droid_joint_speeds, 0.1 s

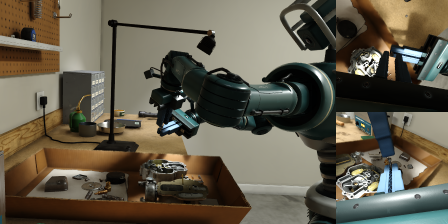R joints 58 -9 -72 75 -102 26 -51, 416 325 154, 6 98 -21, 91 3 42, 3. L joints 84 91 -68 126 95 -75 -145, 400 342 193, 42 -21 -88, -6 -98 21, 14. Torso joints 429. Camera -231 1007 368, 67 -73 -16, -73 -68 6

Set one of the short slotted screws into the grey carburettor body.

[0.00, 0.00, 0.00, 0.00, 0.00, 0.00, 0.00, 0.97, -0.03, -0.01, -0.03, -0.01, -0.03, 0.05, -0.01, 0.87, 0.000]
